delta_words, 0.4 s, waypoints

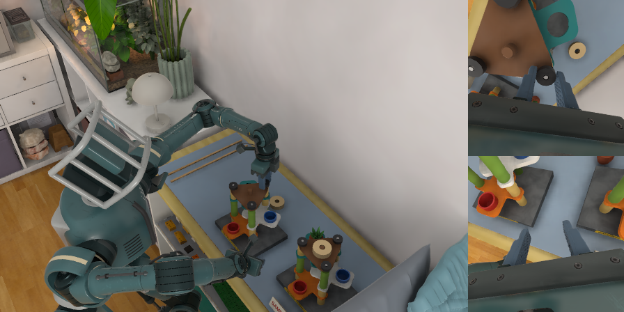R 16 1354 980, 31 71 63, 90 0 -44, 53. L 64 1251 1219, 0 100 0, 53 0 85, 30. Base. Camera 1480, -2 68 73, 100 3 0

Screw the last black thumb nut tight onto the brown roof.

R right 0 tipaway 0 L left 1 ccw 28 open 15 B500500500
